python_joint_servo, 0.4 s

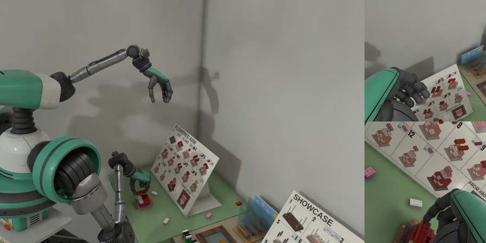R joints 16 20 -33 121 -11 -100 61, 444 -136 61, 1 2 -100, 88 -48 0, 27, tips 15 18 124, 15 76 125, 7 45 63, -10 42 56, -22 42 51. L joints 125 -11 -81 35 111 -79 26, 510 -197 499, -27 -22 -94, -82 57 10, 45, tips 15 -17 124, 21 -77 125, 4 -77 125, -13 -77 122, -28 -80 109. Torso joints 267. Base. Camera -427 -862 878, 79 47 -38, 52 -85 3
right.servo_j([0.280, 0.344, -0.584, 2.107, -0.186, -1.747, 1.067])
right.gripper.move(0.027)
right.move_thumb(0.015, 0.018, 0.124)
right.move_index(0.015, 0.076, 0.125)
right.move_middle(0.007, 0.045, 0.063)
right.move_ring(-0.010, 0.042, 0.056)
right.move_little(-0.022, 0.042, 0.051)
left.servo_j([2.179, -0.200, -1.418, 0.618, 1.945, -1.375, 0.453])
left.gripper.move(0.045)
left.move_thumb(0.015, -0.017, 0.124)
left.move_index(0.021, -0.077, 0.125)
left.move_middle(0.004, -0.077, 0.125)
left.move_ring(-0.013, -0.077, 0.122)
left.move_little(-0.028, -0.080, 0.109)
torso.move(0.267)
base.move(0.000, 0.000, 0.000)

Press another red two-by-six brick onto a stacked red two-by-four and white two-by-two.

right.servo_j([0.259, 0.352, -0.584, 2.097, -0.190, -1.716, 1.078])
right.gripper.move(0.012)
right.move_thumb(0.016, 0.029, 0.122)
right.move_index(0.016, 0.063, 0.123)
right.move_middle(0.007, 0.044, 0.063)
right.move_little(-0.021, 0.041, 0.051)
left.move_index(0.021, -0.078, 0.125)
left.move_little(-0.028, -0.079, 0.109)
